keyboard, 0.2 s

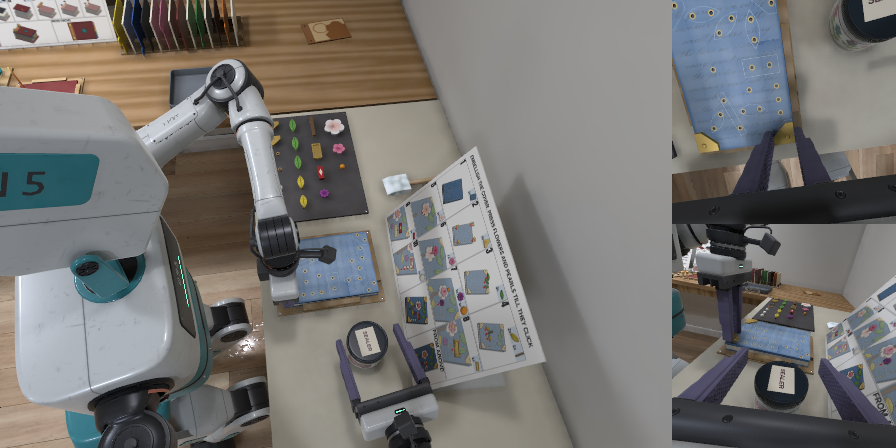R 90 803 201, -26 31 92, 96 0 28, 105. L -76 854 311, 0 100 0, 16 0 -99, 31. Base. Camera 898, 3 87 49, 100 -3 0

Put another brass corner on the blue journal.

L> f5 w1 x6
